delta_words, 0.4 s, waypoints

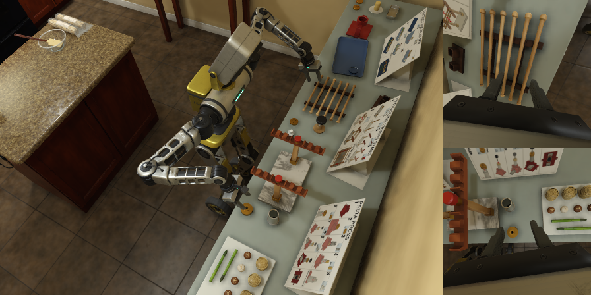R -27 1309 551, 43 89 -15, -33 0 -94, 55. L 390 1440 1326, 34 92 -21, -79 40 47, 55. Base. Camera 1572, -8 84 53, 100 10 0

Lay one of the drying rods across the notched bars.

R right 0 L right 2 down 1 away 5 ccw 1 B500500500
